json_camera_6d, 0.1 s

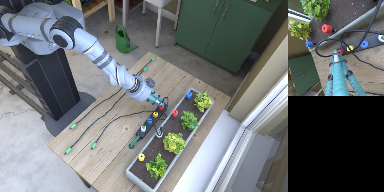R 77 32 1060, 60 38 71, -28 93 -26, 15. Base. Camera 973, 5 -57 -82
{"arm": {"position": [0.077, 0.032, 1.060], "rotation": [0.753, 0.043, -0.657, -0.277, 0.926, -0.257], "gripper": 0.015}, "base": [0.000, 0.000, 0.000]}

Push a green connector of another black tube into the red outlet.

{"arm": {"position": [0.077, 0.036, 1.066], "rotation": [0.752, 0.042, -0.658, -0.276, 0.926, -0.257], "gripper": 0.000}, "base": [0.000, 0.000, 0.000]}
